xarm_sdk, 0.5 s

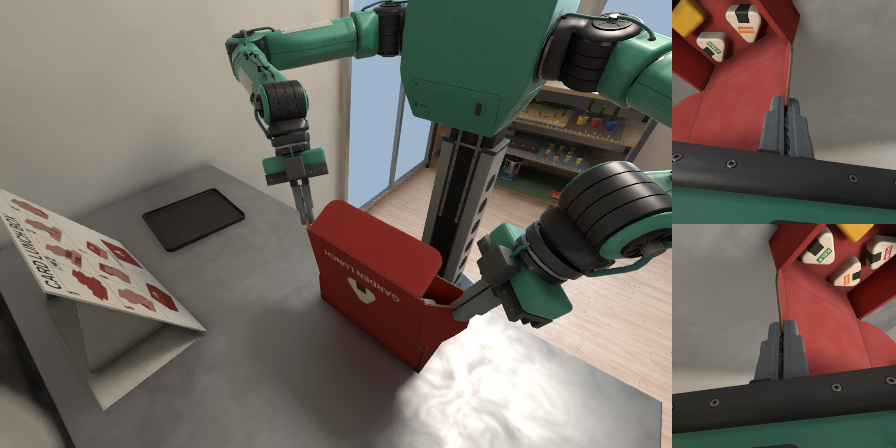R 623 -19 207, 18 43 -88, -76 63 16, 2. L 622 292 208, 21 -41 -89, 71 68 -14, 2. Base. Camera 940 350 570, -58 -54 -62, -68 73 0
right.set_servo_cartesian([622.6, -18.8, 206.8, 170.0, 26.5, -134.5])
right.set_gripper_position(14)
left.set_servo_cartesian([622.5, 291.8, 208.4, -170.8, 25.7, 137.8])
left.set_gripper_position(14)
base.move(0.0, 0.0, 0.0)

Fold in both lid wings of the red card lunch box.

right.set_servo_cartesian([591.9, 9.3, 202.0, 178.1, 28.4, -163.2])
right.set_gripper_position(2)
left.set_servo_cartesian([593.7, 265.6, 202.9, -178.3, 29.3, 165.5])
left.set_gripper_position(3)
base.move(0.1, 0.0, 0.0)
